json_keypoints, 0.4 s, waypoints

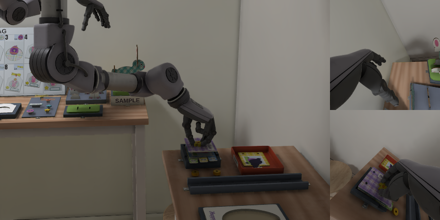R 367 -376 66, 2 3 -100, 81 -58 0, 16, tips 15 31 124, 22 62 126, 5 61 125, -12 42 58, -27 39 53. L 593 424 282, 0 0 -100, -100 0 0, 96, tips 15 12 123, 26 -105 124, 5 -106 125, -16 -106 122, -40 -102 103. Base. Camera -656 -1325 609, 65 69 -31, 73 -68 0
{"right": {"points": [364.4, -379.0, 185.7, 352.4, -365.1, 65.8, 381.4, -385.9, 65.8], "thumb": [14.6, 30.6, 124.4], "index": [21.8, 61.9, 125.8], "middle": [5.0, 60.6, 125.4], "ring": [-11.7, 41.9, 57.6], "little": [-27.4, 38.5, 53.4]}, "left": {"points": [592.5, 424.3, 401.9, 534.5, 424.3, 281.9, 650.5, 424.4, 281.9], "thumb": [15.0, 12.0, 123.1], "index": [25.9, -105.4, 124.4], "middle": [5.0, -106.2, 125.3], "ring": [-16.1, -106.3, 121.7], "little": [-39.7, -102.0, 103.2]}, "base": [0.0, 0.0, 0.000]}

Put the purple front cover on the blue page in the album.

{"right": {"points": [364.9, -378.3, 178.4, 359.1, -368.6, 58.4, 376.1, -380.8, 58.4], "thumb": [15.8, 36.7, 122.5], "index": [21.8, 59.1, 124.0], "middle": [5.0, 58.3, 124.6], "ring": [-11.5, 42.0, 57.5], "little": [-27.1, 38.1, 53.7]}, "left": {"points": [592.7, 424.5, 401.6, 534.7, 424.6, 281.6, 650.7, 424.6, 281.6]}, "base": [0.0, -0.1, 0.000]}
